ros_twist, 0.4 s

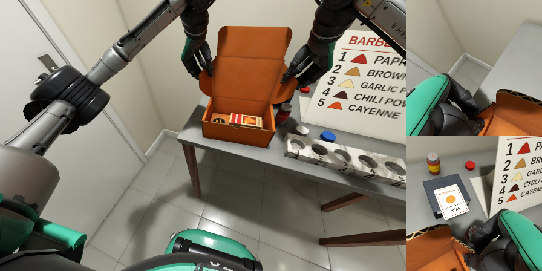R 602 -128 193, 3 42 -91, 56 -76 -33, 1, tips 15 38 124, 21 53 125, 4 54 125, -13 52 122, -27 50 109. L 605 126 193, 3 -42 -91, -58 -75 32, 1, tips 15 -37 124, 21 -52 126, 4 -53 125, -13 -51 122, -28 -49 109. Base. Head 14 41. Camera 143 21 413, 62 18 -76, 24 -97 -4

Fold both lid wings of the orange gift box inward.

right_twist: {linear: {x: -0.023, y: 0.033, z: -0.004}, angular: {x: 0.01, y: -0.11, z: -1.03}}
right_gripper: {position: 0.000}
right_thumb: {thumb_x: 0.000, thumb_y: 0.000, thumb_z: 0.000}
right_index: {index_x: 0.000, index_y: 0.000, index_z: 0.000}
right_middle: {middle_x: 0.000, middle_y: 0.000, middle_z: 0.000}
right_ring: {ring_x: 0.000, ring_y: 0.000, ring_z: 0.000}
right_little: {little_x: 0.000, little_y: 0.000, little_z: 0.000}
left_twist: {linear: {x: -0.022, y: -0.033, z: -0.004}, angular: {x: -0.03, y: -0.10, z: 1.03}}
left_gripper: {position: 0.000}
left_thumb: {thumb_x: 0.000, thumb_y: 0.000, thumb_z: 0.000}
left_index: {index_x: 0.000, index_y: 0.000, index_z: 0.000}
left_middle: {middle_x: 0.000, middle_y: 0.000, middle_z: 0.000}
left_ring: {ring_x: 0.000, ring_y: 0.000, ring_z: 0.000}
left_little: {little_x: 0.000, little_y: 0.000, little_z: 0.000}
cmd_vel: {linear: {x: 0.000, y: 0.000}, angular: {z: 0.000}}
head: {pan: 0.00, tilt: 0.00}
